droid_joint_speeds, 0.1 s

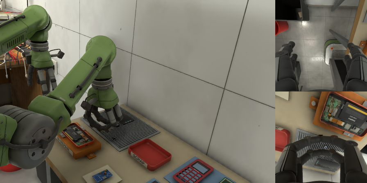R joints -27 -2 49 68 123 141 39, 493 1 787, 10 1 -100, -37 93 -3, 0, tips 18 -6 131, 18 6 131, -18 5 130, -18 -5 130. L joints 17 -38 94 55 57 -144 131, 421 299 826, 0 0 -100, 0 -100 0, 126, tips 18 74 147, 18 -74 147, -18 -74 147, -18 74 147. Torso joints 613. Base. Camera 103 -520 1205, 65 65 -40, 73 -67 10

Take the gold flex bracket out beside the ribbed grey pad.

[0.28, 0.71, -0.52, -0.49, 0.49, -0.53, -0.20, 1.00, 0.000, 0.000, 0.000, 0.000, 0.000, 0.000, 0.000, 0.000, 0.000, 0.000, 0.000, 0.000, 0.01, -0.02, 0.01, 0.01, 0.00, 0.00, 0.00, 0.00, 0.000, 0.000, 0.000, 0.000, 0.000, 0.000, 0.000, 0.000, 0.000, 0.000, 0.000, 0.000, 0.000, 0.000, 0.000, 0.00]
